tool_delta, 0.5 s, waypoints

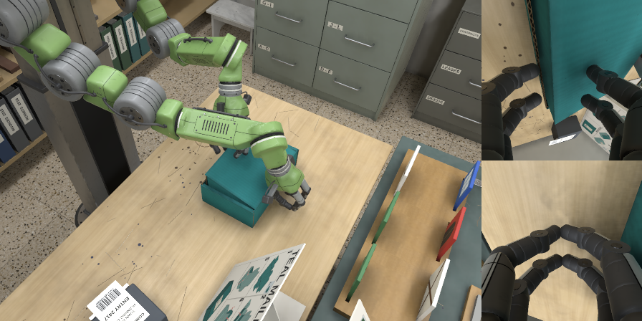R 154 899 602, 35 94 -1, -81 31 50, 0, tips 18 -7 146, 18 6 146, -18 7 146, -18 -6 146. L -16 822 715, 1 86 -50, 81 -30 -50, 48, tips 18 33 147, 18 -31 147, -18 -31 147, -18 31 146. Base. Camera 934, 1 77 64, 100 -1 0

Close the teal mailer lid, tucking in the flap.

R500500500500500500500t500502499i500497499m500497499r500503498 L512485524507500497496t500495499i500500499m500500500r500500500 B500500500
